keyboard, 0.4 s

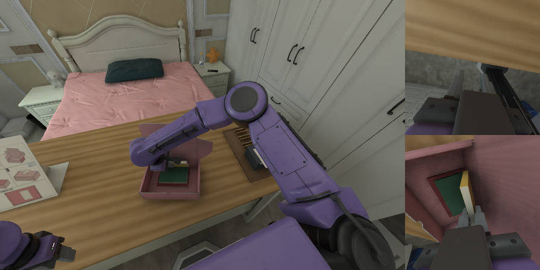R -142 563 343, 21 91 36, 1 -37 93, 15. L -414 559 14, 3 100 -7, 94 0 33, 40. Base. Head -21 48. Camera 688, 0 74 67, 100 0 0

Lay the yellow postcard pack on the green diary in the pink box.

R> f8 w2 z22
